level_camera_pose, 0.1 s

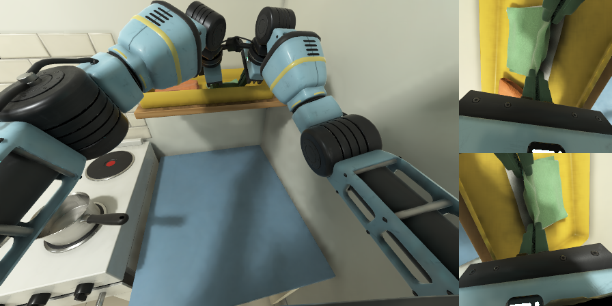R 45 164 589, -30 76 58, -17 -64 75, 3. L -51 167 574, 1 77 63, 15 63 -77, 3. Base. Head -3 40. Camera 1404, 0 64 76, 100 0 0
R511541397470576558483436575003 L487542393501577563515563423003 B500500500 E500500

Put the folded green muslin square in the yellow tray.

R511541398470576558483436575018 L487541394501577563515563423018
